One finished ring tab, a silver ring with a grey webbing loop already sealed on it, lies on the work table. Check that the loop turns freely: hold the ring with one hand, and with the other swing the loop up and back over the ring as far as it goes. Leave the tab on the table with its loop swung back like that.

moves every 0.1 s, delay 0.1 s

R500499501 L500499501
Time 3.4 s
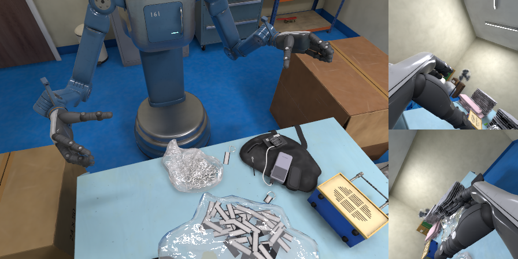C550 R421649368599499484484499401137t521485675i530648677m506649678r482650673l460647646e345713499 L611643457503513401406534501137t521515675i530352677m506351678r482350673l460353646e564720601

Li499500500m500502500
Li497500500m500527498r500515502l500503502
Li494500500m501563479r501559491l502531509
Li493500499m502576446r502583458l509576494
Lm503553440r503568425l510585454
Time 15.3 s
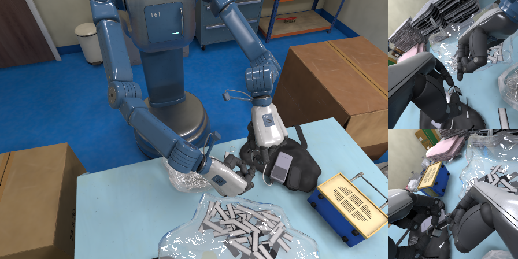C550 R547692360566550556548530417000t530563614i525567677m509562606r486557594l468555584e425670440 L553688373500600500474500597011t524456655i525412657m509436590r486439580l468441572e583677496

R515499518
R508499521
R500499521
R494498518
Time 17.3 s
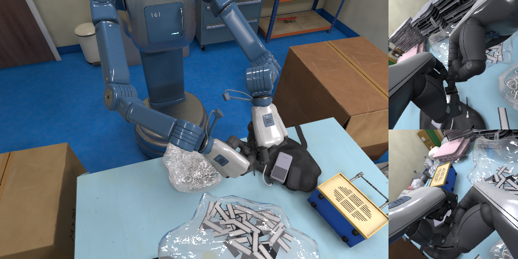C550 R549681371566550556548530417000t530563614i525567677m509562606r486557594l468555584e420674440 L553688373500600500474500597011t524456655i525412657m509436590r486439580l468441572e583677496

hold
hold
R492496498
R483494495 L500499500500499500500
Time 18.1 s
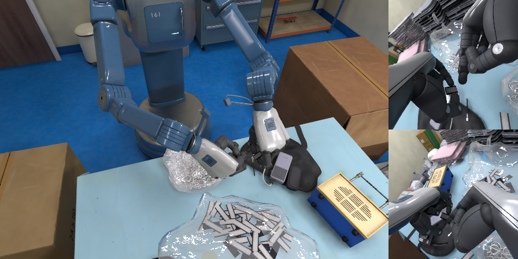C550 R536676368569549553546528416000t530563614i525567677m509562606r486557594l468555584e409677440 L556692368498600500465499594011t524456655i525412657m509436590r486439580l468441572e580677494

R449485498497511490500e447526513 L516529472498482502500
R448483500497513488500e450529520 L517531470497481501500
R450483502497513488500e457531525 L518533471497480501500
R453482504498512488500e463528526 L518533473497481501500
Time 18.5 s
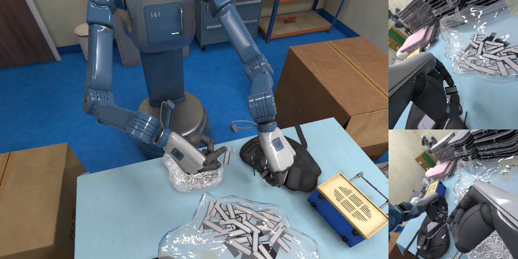C550 R518670367582542539534518408000t530563614i525567677m509562606r486557594l468555584e392686446 L562704357495600498445499583011t524456655i525412657m509436590r486439580l468441572e574678490

R460483505498510489500 L515531478497484501500
R467486505498509491500 L513526483497488500500
R476489505499506493500 L509520490498493499500
R484491505499504495500 L506515496
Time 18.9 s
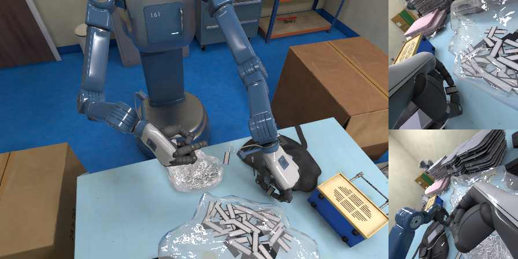C550 R501663368592531523521510403000t530563614i525567677m509562606r486557594l468555584e376698458 L568717348493600495428498570011t524456655i525412657m509436590r486439580l468441572e565676483

R492495503500502497500 L505510502
L504507504t501495498i501504498m500500499
L502502503t500498499i500501499m500500499
Lt500501500i500499500m500500501
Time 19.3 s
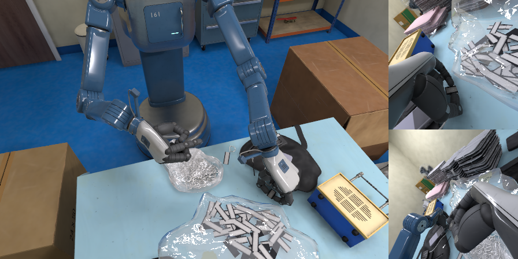C550 R499662368593529521519509402000t530563614i525567677m509562606r486557594l468555584e374699460 L569721348494600494428500570011t524456655i525412656m509436589r486439580l468441572e565678485

Lm500500501
Lt500502500i500499500
R500498501 Lt500502500i500498500
Lt500504500i500496500m500500501r500500501l500500501
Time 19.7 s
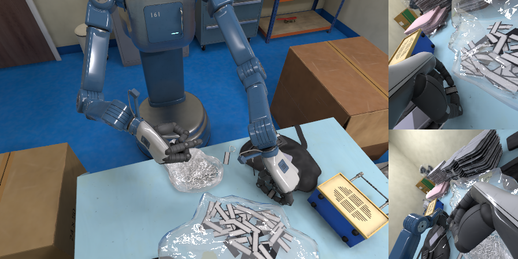C550 R499662368593529521519509402000t530563614i525567677m509562606r486557594l468555584e374699460 L569721348494600494428500569014t524458655i525411656m509436590r486439580l468441572e565678485

Lt500505500i499494500m500501507r500502506l500500504
Lt500503500m500502510r500502505l501503507
Lm500502510r500504506l502503508
Lm500500507r500503505l501502506
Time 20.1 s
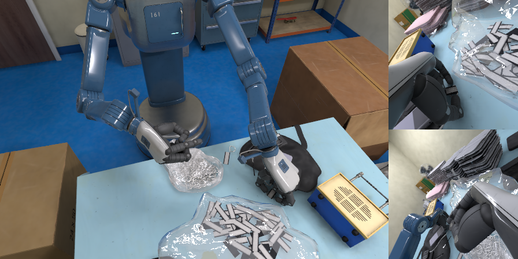C550 R499662368593529521519509402000t530563614i525567677m509562606r486557594l468555584e374699460 L570721348494600494428500569020t524462655i524405657m509439600r486442586l469443579e565678485

Lm500500505r500502505l500500502
Ll500500502
Lm500500502r500500503l501500502
Lr500499502
Lr500499502l501501501
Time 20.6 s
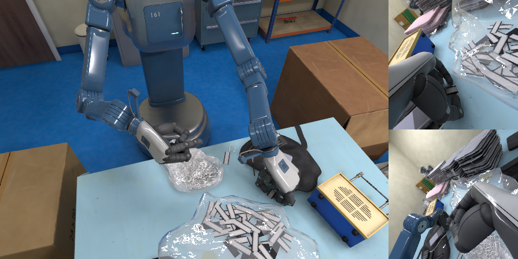C550 R499662368593529521519509402000t530563614i525567677m509562606r486557594l468555584e374699460 L570721348494600494428500569020t524462655i524404657m509438605r486444592l470444584e565678485

Ll500501501
hold
hold
R500499501
R501499502 L500498502
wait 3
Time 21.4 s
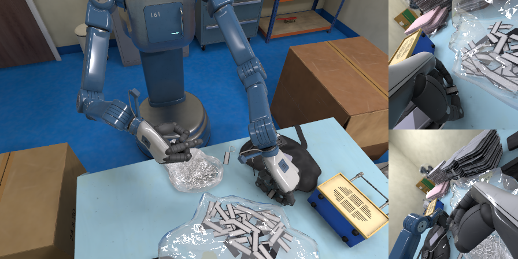C550 R500662368593529521519509402000t530563614i525567677m509562606r486557594l468555584e375699460 L570721349494600494428500569020t524462655i524404657m509438605r486443593l469445585e566678485

L500494501t500502500i500499500e501494497
L500488501
R500499501 L500478501t499504500i499496500
L499470501499500501500t500501500i500499500
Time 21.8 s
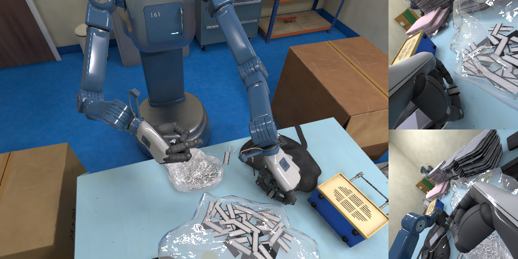C550 R500662368593529521519509402000t530563614i525567677m509562606r486557594l468555584e375699460 L570717349494600494428500569023t524464655i524403657m509438605r486443593l469445585e567677485

L502459503495500504500t500504500i500496500
L505452507491500508500t498506505i498494505
L509449512488500511500t497509512i499495509
L513450516486500513500t496509516i498490517e523507520
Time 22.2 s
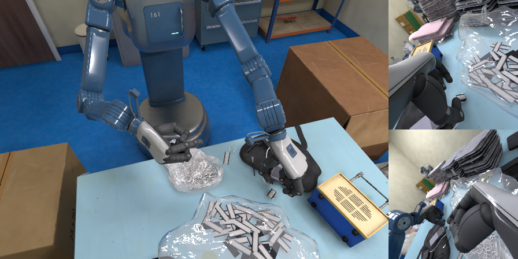C550 R500662368593529521519510402000t530563614i525567677m509562606r486557594l468555584e375699460 L571700350487598485428501569031t523470658i522397660m509438605r486443593l469445585e571676486

L518453521485500514500t500505514i500494515
L522457526486501514500t502506509
L524464529486501513500i500497503
L525472529487501512500
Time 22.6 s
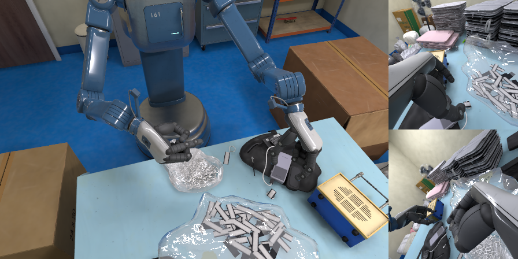C550 R500662368593529521519509402000t530563614i525567677m509562606r486557594l468555584e375700460 L579679359467587463428502569046t522480676i522388677m509438605r486443593l469445585e583683501

L521482525490500509500
L515488518494500507500t500501500
L506494509t499501500i500499500
hold
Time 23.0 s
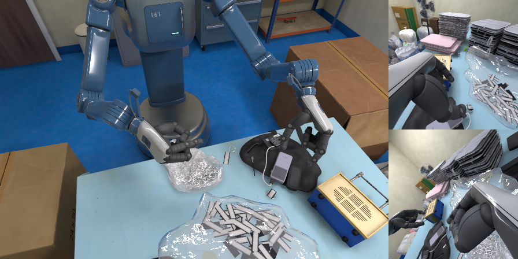C550 R500662368593529521519509402000t530563614i525567677m509562606r486557594l468555584e375700460 L585673366459579454427502569048t522481676i521386678m509438605r486443593l469445585e587687510

hold
L499499501499500500500
hold
hold
